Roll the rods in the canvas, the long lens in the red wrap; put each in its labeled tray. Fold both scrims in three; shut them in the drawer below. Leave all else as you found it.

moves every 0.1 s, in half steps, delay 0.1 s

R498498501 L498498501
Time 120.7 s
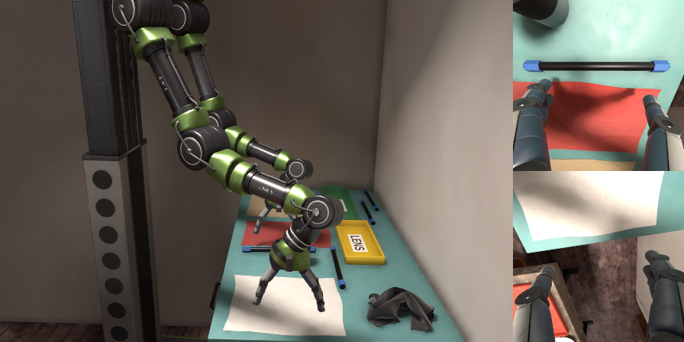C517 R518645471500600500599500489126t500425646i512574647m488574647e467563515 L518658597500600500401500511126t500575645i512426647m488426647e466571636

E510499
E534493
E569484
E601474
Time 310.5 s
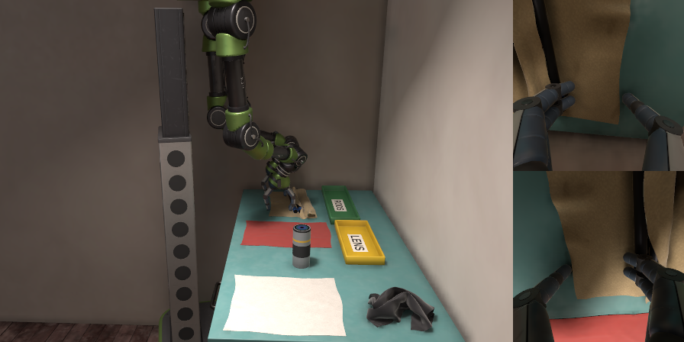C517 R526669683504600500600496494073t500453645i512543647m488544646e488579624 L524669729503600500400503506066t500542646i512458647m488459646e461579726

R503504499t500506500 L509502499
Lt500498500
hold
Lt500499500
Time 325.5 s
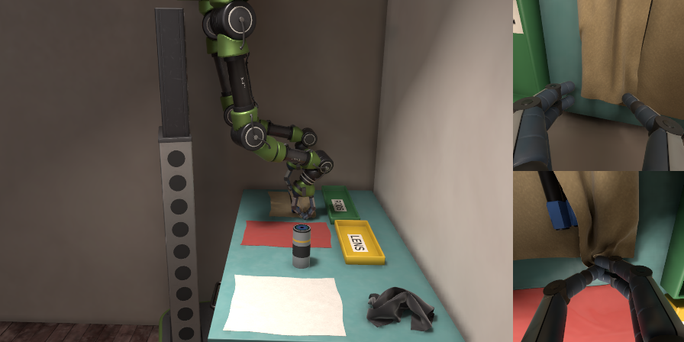C517 R548669660503600500600497494000t500500640i512503643m488504643e493578623 L552663732517599499402517506068t500543645i512458647m488458646e477578727

R495478502499500493500m500490496
R495478502499500491500t500511494i500489495
R492478503500502489500m500489495
R494482504499502491500 L498500499
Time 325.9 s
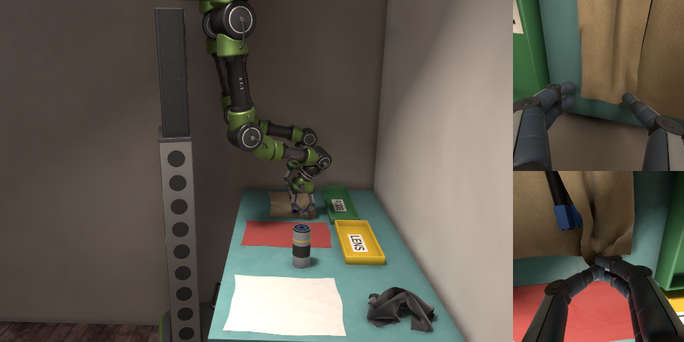C517 R548665660508600500600492494000t500500640i512503644m488504644e489579621 L551663732517599499402517506068t500543645i512458647m488458646e477577727

R495488502m500489495
R497492501500500496500 L498502499
hold
R497498501
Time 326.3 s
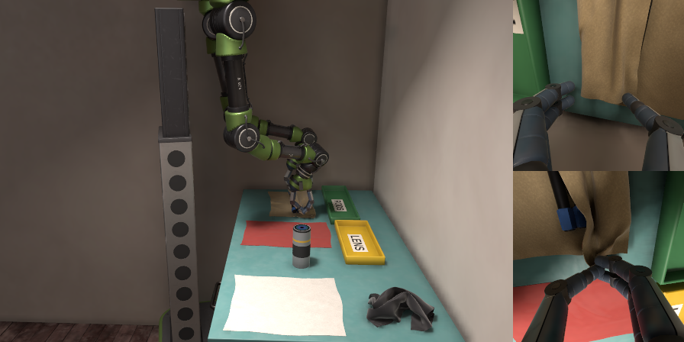C517 R547664660511599499599489494000t500500640i512503644m488504644e487579620 L551663732517598499402517506068t500543645i512458647m488458646e477578727

hold
hold
R496498500
R492494499
R486490498499500497500
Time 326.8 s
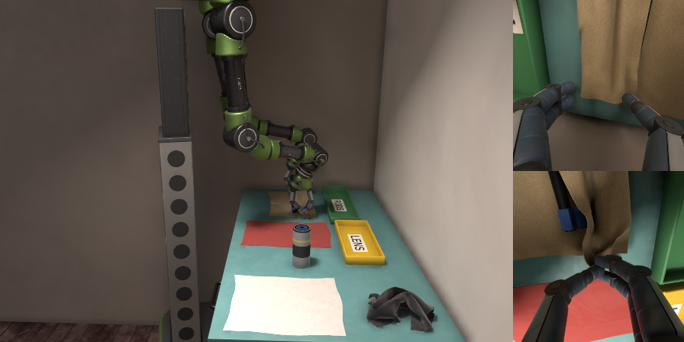C517 R547664661511599499599489494000t500500640i512503644m488504644e486579620 L551663732517599499402517506068t500543645i512458647m488458646e477577727

R482486497500500496500
R477488497499500493500
R475492498t500512494i500489495
R473496497500500496500
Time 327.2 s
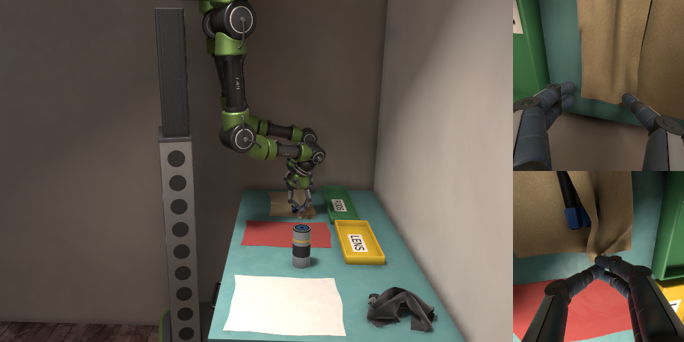C517 R544662660513599499599487494000t500500640i512503644m488504644e482579618 L551663732517599499402517506068t500543645i512458647m488458646e477577727

R477498499t500495505i500501503m500500503
Rt500495503i500501501m500501501
Rt500505497i500493497m500493497 L498500499
Rt500517490i500484492m500485492
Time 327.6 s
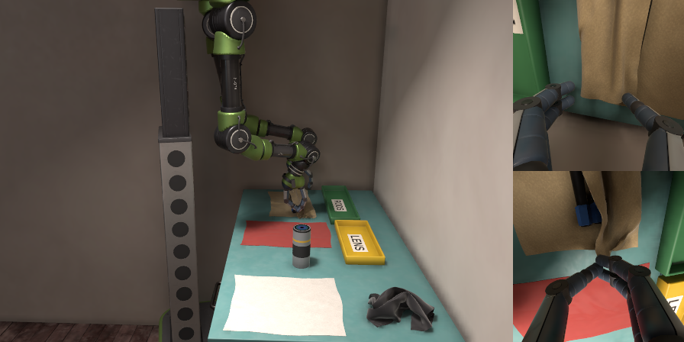C517 R541662660515599499599485494000t500497643i512505646m488505646e480579616 L551663732517598499402517506068t500543645i512458647m488458646e477577727

Rt500514493i500487494m500487494 L498502499
Rt500510496i500491496m500491496
R499498502t500497500i500502499m500502499
R502498505501500503500t500479503i500518502m500518502
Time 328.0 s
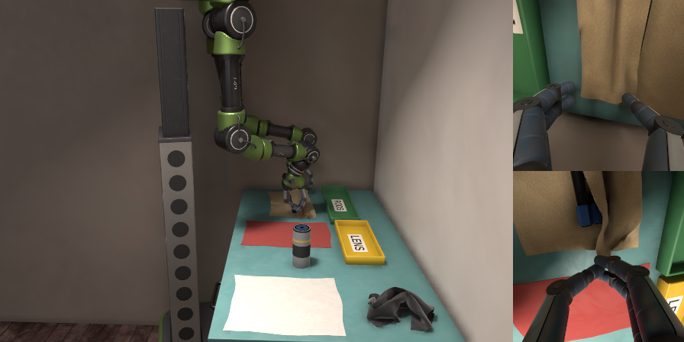C517 R541662660515599499599485494000t500500642i512503645m488503645e480579616 L551663732517598499402517506068t500543645i512458647m488458646e477578727

R505498509500500506500t500473503i500524502m500524502
R508498512501500509500t500474503m500520502
R510498513501500509500i500514500m500514500
R510500513501500509500
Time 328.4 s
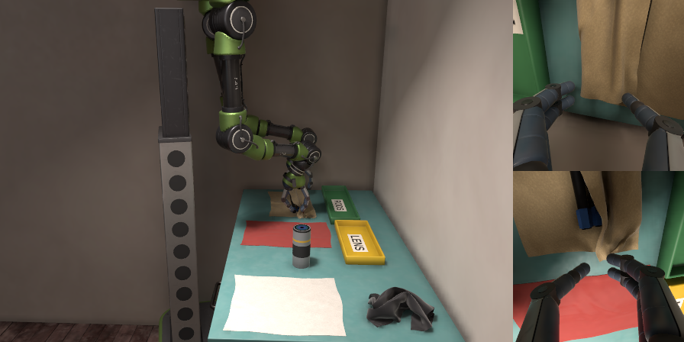C517 R542661662511599499599489494035t500473645i512525647m488525647e483579618 L551663732517598499402517506068t500543646i512458647m488458646e477577727

R510500513501500509500t500498500i500503499m500503499 L498500499
R510502513502500510500
R510504513502500510500
R510506513501500509500
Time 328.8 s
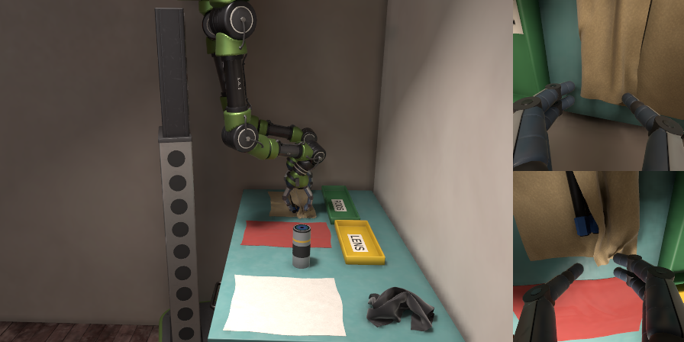C517 R544662664506600500600494494043t500470645i512529646m488529646e488579621 L551663732517598499402517506068t500543646i512458647m488458646e477578727

R508508512501500509500
R506510511501500509500
R503512508501500509500
R502514505 L498502499
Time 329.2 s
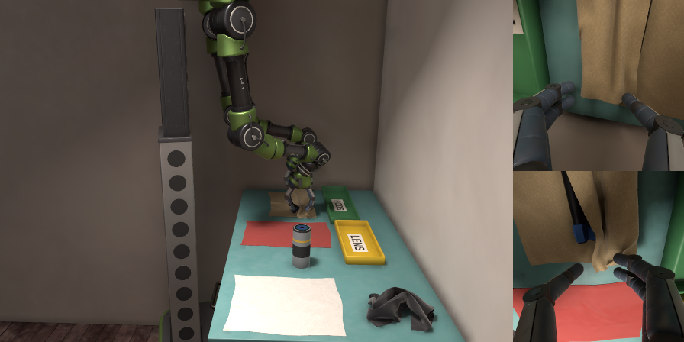C517 R545663666500600500600500494043t500470645i512529646m488529646e493578624 L551663732517598499402517506068t500543646i512458647m488458646e477578727

R499518502500500504500
R500520500500500504500
R500518500 L498500499
R500514500
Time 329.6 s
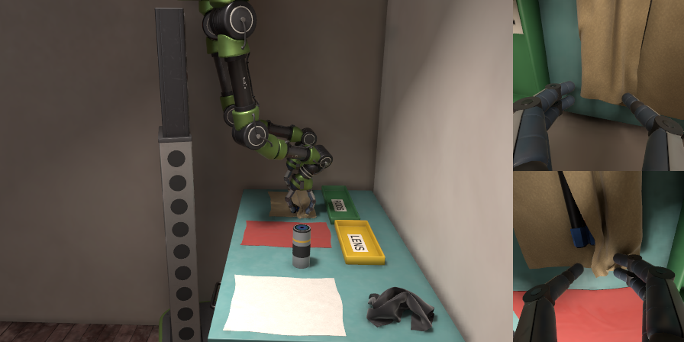C517 R545666666497600500600503494043t500470645i512529646m488529646e496578625 L551663732517598499402517506068t500543645i512458647m488458646e477578727

hold
L500502500
R498500499
L498500499
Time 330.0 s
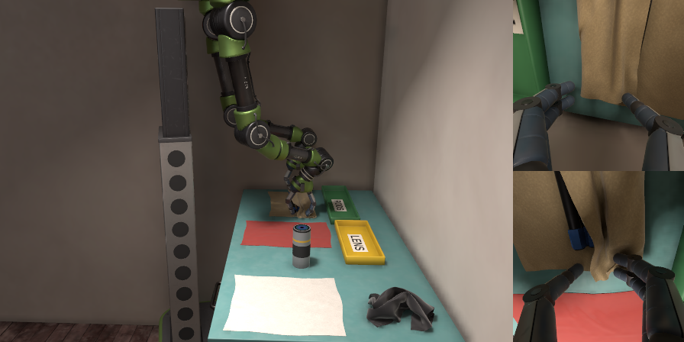C517 R545668667497600500600503494043t500470645i512529646m488529646e496577626 L551663732517598499402517506068t500543645i512458647m488458646e477578727

hold
R498500499
L500502500
R498502499
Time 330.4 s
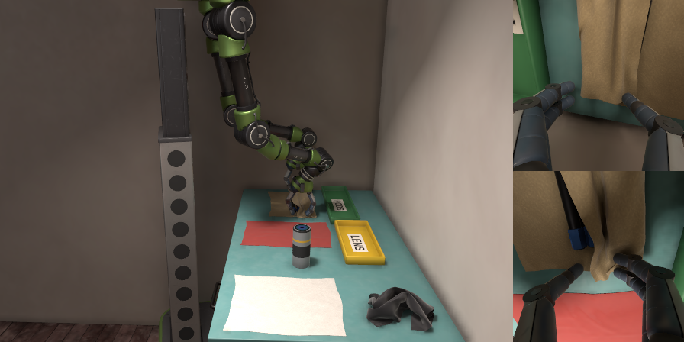C517 R545668666497600500600503494043t500470645i512529646m488529646e496578626 L551663732517598499402517506068t500543646i512458647m488458646e477578727

R498504499
R498506499 L498500499
R498506499
R498506499
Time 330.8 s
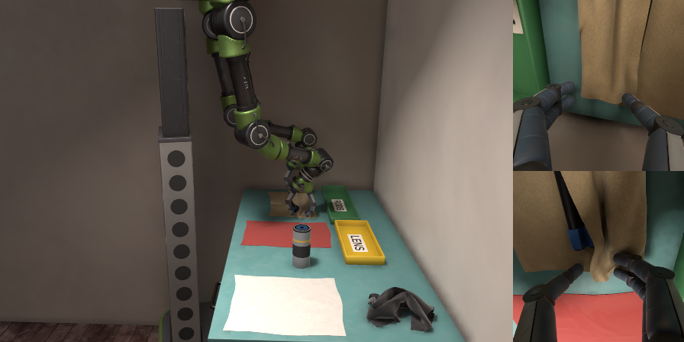C517 R545669666497600500600503494042t500470645i512529646m488529646e497577626 L551663732517598499402517506068t500543646i512458647m488458646e477578727

R498508499m500500501 L498502499
R498498499i500500501
hold
Rm500501501
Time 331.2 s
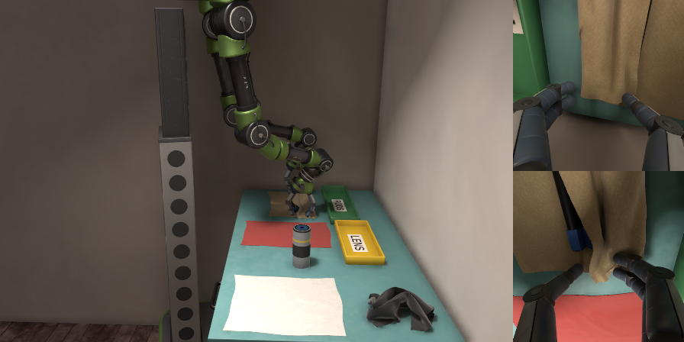C517 R545669666497600500600503494042t500470645i512529647m488528646e497577626 L551663732517598499402517506068t500543645i512458647m488458646e477578727

Rm500501501
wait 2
Rt500505500i500494500m500495500
Rm500494500
Rt500505500i500494500
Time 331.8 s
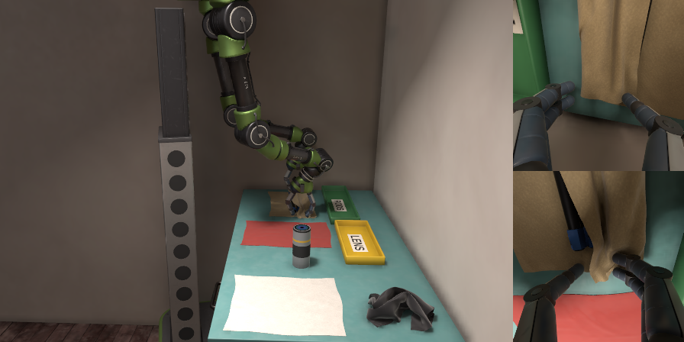C517 R545669666497600500600503494036t500473645i512525647m488525647e497577626 L551663732517598499402517506068t500543645i512458647m488458646e477578727

Rt500505500i500494500m500494500 L498500499
Rt500505500i500494500m500494500
Rt500505500i500494500m500494500
Rt500505500i500494500m500494500
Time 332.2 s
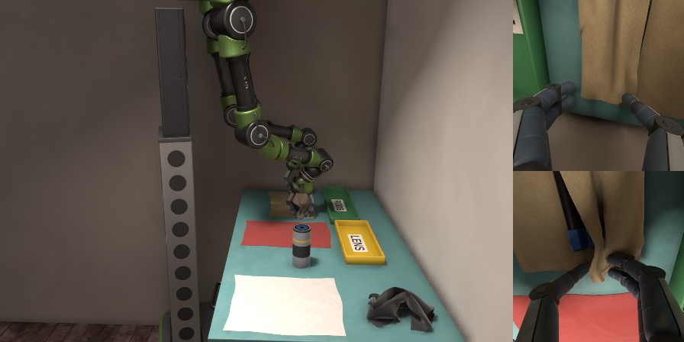C517 R545669666497600500600503494024t500479645i512519647m488519647e497577626 L551663732517598499402517506068t500543645i512458647m488458646e477578727

Rt500505500i500494500m500494500
Rt500505500i500494500m500494500
Rt500505500i500494500m500494500
Rt500505500i500494500m500494500
